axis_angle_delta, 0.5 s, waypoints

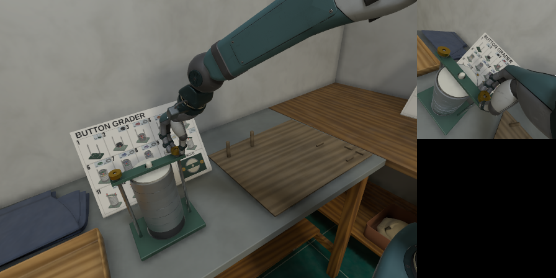R 620 90 258, 0 12 -99, 100 -4 0, 20, tips 8 30 123, 24 63 125, 7 67 124. Base. Camera 177 376 586, 63 -58 -51, -72 -68 -11

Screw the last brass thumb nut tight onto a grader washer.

position: 0.1 -0.3 0.0; rotation: 0.50 -0.19 -0.85 2.5; gripper: 2.6; thumb: 0.0 -0.3 0.0; index: 0.0 0.3 0.0; middle: 0.0 0.3 0.0
base: 0.0 0.0 0.0
